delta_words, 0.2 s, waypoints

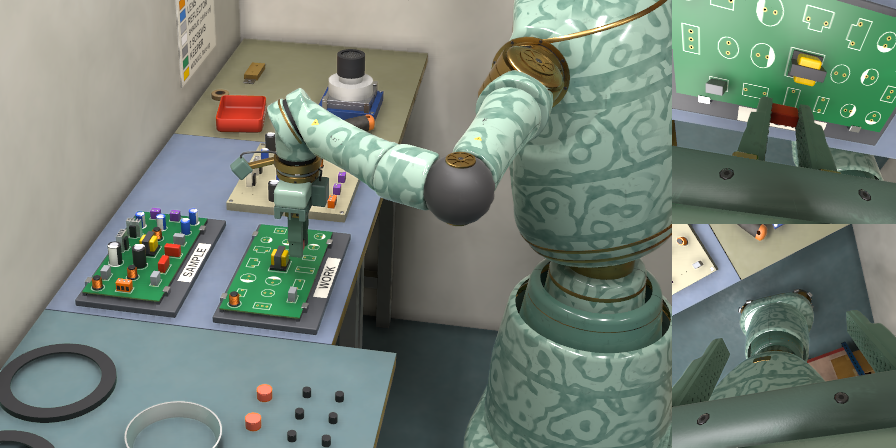R 173 652 2009, 0 100 0, 39 0 92, 110. L -49 894 1465, 0 100 1, 19 -1 98, 23. Base. Camera 953, 0 51 86, 100 -1 0

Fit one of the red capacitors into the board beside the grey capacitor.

R right 0 tipaway 0 L left 1 down 11 near 27 tipaway 0 close 23 B500500500
